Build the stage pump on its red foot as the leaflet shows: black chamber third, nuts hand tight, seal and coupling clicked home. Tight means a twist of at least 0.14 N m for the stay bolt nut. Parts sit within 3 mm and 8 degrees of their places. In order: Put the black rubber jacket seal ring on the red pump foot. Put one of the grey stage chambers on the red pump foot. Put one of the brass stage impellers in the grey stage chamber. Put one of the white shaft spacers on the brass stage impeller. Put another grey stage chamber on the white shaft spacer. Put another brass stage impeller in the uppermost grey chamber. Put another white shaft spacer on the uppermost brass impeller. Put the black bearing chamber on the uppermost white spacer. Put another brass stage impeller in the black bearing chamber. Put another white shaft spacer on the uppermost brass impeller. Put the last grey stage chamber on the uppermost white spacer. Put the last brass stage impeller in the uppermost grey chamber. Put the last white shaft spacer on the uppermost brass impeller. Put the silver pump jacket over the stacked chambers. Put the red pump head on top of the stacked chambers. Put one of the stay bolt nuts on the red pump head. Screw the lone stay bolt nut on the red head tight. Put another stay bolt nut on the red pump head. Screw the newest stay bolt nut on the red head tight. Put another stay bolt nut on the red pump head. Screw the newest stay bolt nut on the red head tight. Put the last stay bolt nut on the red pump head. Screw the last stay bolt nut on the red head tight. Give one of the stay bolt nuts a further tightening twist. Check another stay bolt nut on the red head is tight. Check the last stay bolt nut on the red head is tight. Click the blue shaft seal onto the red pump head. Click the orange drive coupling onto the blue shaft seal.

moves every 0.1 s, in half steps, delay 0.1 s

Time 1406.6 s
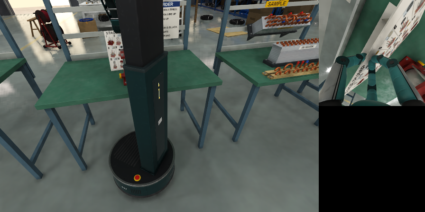C537 R448569592496599516522516404007t500478652i506504652m495503651e446542506

R553500512
R553500512
R551500512
R553500512
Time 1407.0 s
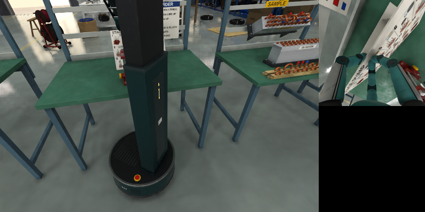C537 R459569595496599516522516404007t500478652i506504652m495503651e451539508

R553500512
R553500512
R553500512
R553500512
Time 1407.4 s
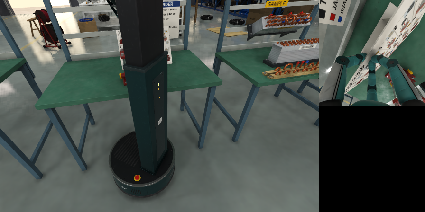C537 R470569597496599516522516404007t500478652i506504652m495503651e457536511

R553500512
R553500512
R553500512
R553500512
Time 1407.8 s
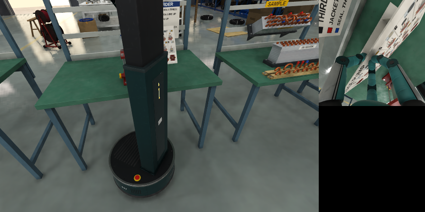C537 R481569599496599516522516404007t500478652i506503652m495503651e463532513

R553500512
R553500512
R553500512
R553500512
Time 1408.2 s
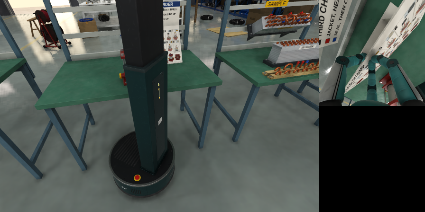C537 R492569602496599516522516404007t500478652i506503652m495503651e469526517

R553500512
R553500512
R545500511
R537500507
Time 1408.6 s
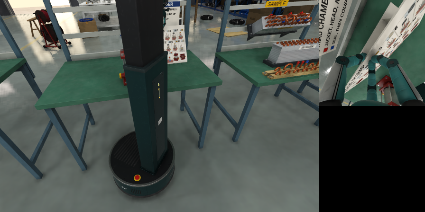C537 R503569604496599516522516404007t500478652i506503652m495503651e476518520

R522500504
hold
hold
hold
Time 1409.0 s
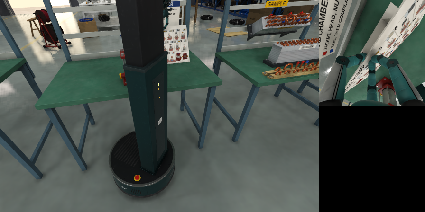C537 R507569605496599516522516404007t500478652i506503652m495503651e479513522

hold
hold
R500500502
hold
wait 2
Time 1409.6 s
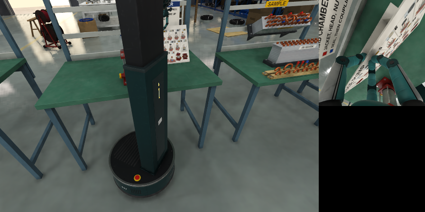C537 R507569605496599516522517404007t500478652i506503652m495503651e479513522

Rt500511496i490494493m508495495
Rt500502498i503502498m496502499
Rt500492499i517510500m482511501
Rt500489500i522513501m477513502
Rt500488501i520511502
Rt500495501i510506501
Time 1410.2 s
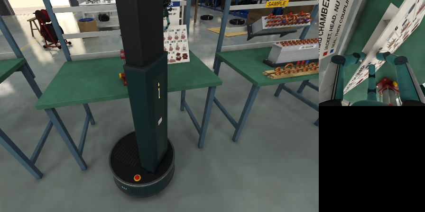C537 R507569605496599517522517404039t500470652i523513652m477513652e479513522

R500500500
hold
hold
hold
R500482500
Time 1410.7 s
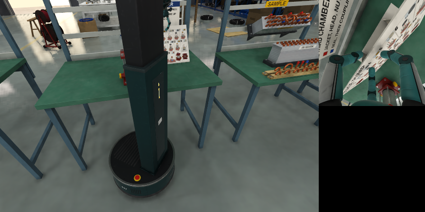C537 R507569605496598517522517404050t500466653i529517652m471517653e479513522

R498464500
R500454500
R500458498
R500472500
